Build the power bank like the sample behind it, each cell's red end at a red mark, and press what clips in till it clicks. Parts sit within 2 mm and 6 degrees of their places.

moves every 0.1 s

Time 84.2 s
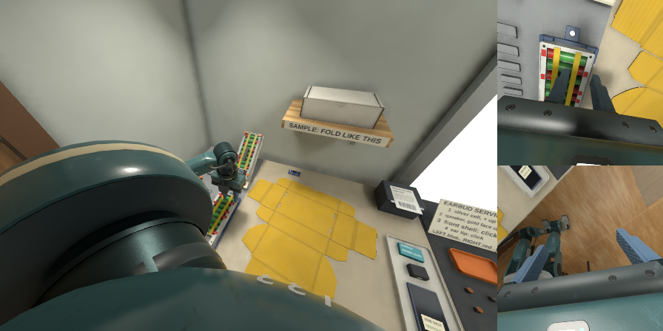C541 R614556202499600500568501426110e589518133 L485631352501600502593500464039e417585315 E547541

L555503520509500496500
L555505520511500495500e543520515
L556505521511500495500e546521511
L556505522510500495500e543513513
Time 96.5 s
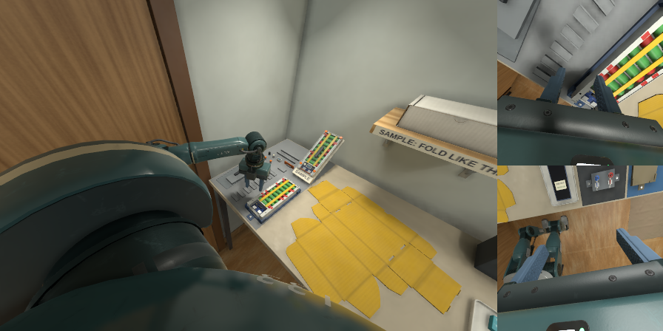C541 R614555202499600500568501426110e589518133 L506631365501600499593499464047e435572340 E547541

B501501496
B502504486
B503509471
B505513456
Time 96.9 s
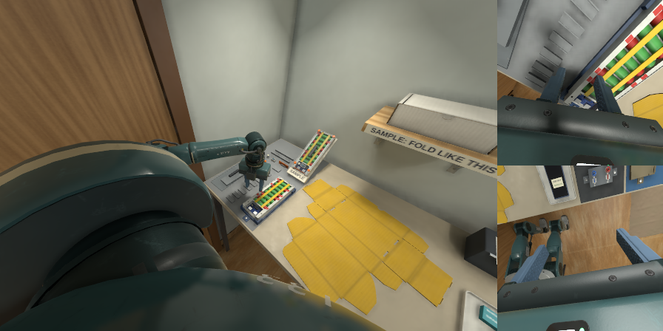C541 R614556202499600500568501426110e591518134 L506631365501600499593499464047e434572338 E547541

B507517444
B509519435
B510521428
B510522425
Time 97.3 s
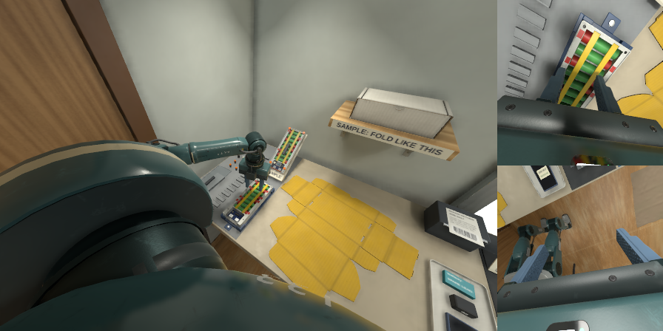C541 R614556202499600501568501426110e592518135 L506631365501600499593499464047e432572337 E547541

B509522426
B509520432
B508517440
B506514451
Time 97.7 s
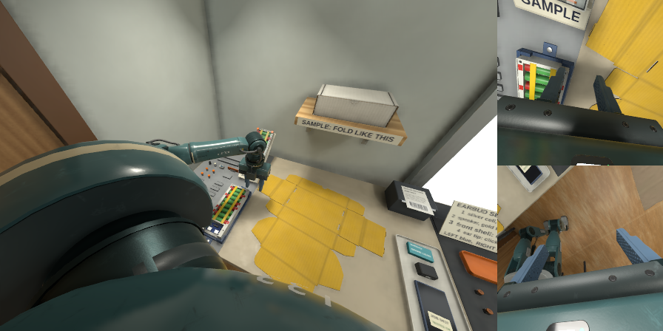C541 R614555202499600501568501426110e591518134 L506631365500600499593499464047e433572338 E547541

B504510464
B502505480
hold
hold
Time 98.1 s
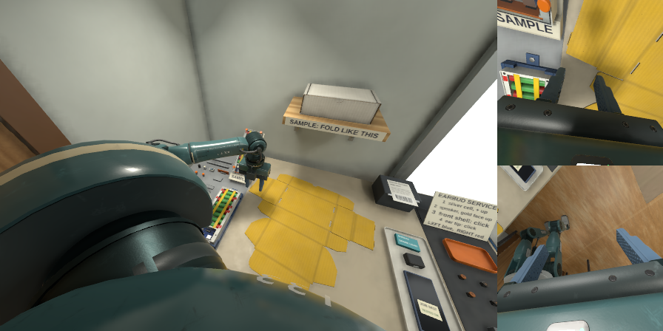C541 R614556202499600501568501427110e589518133 L506631365500600499593499464047e435572340 E547541

hold
hold
hold
hold
R500498500 L500498500
